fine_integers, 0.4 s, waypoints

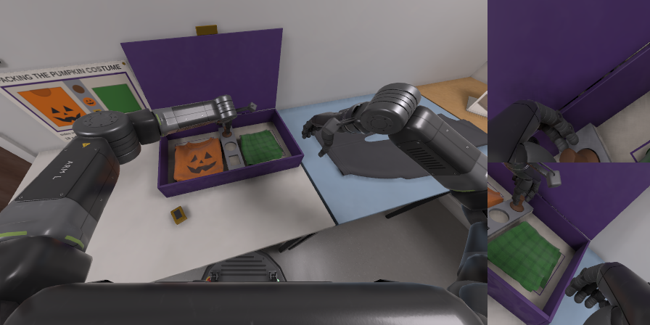R 437 -224 990, 0 0 -100, 94 34 -1, 68, tips 15 6 124, 21 88 125, 4 88 126, -13 89 122, -28 91 109. L 645 76 866, 7 1 -100, -96 -26 -7, 30, tips 15 -24 125, 24 -69 126, 6 -69 126, -10 -41 66, -21 -39 59. Base. Head 0 52. Camera 87 -2 1375, 58 0 -81, 0 -100 0
43717,-22391,98971,-18056,-25672,65,6763,1491,555,12416,2086,8820,12512,369,8816,12562,-1292,8864,12199,-2764,9089,10865,64509,7550,86556,-24534,18799,-736,3003,1518,-2430,12471,2369,-6938,12551,590,-6928,12564,-1004,-4051,6581,-2143,-3868,5918,0,0,0,-13,9059

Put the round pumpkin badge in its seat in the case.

43719,-22377,98976,-18215,-25566,-17,6756,1475,614,12386,2084,8837,12512,365,8820,12558,-1285,8801,12200,-2743,8995,10863,63541,8357,91683,-24525,18714,-633,3522,1517,-2276,12471,2368,-7161,12551,625,-7091,12514,-1014,-4083,6518,-2113,-3873,5922,6,5,-5,6,9061
